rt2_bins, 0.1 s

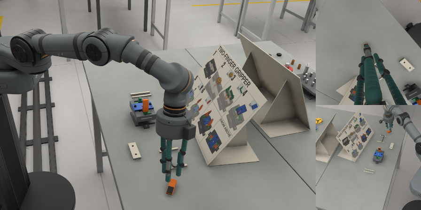R 653 -383 67, 1 -22 -98, -98 -20 3, 36. Base. Camera 571 -1046 777, 4 82 -57, 100 -1 6

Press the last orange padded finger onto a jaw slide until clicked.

0 129 127 127 128 128 128 184 128 128 128
